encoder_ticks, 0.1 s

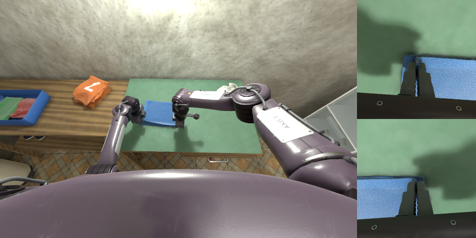R joints 69 1 -115 54 -54 -9 61, 514 -12 30, 11 -1 -99, -99 8 -11, 2. L joints 15 5 1 69 -22 -77 -75, 542 237 31, 11 -1 -99, 99 -9 11, 3. Torso joints 845. Base. Head 0 60. Camera 123 1 779, 50 0 -87, 0 -100 0
2831,2057,737,2659,1430,1950,2744,2,2215,2102,2055,2834,1794,1177,1199,3,845,0,0,2048,2047,2731

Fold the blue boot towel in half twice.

2832,2059,738,2665,1429,1947,2747,17,2211,2102,2056,2839,1793,1175,1199,13,845,0,0,2048,2048,2731
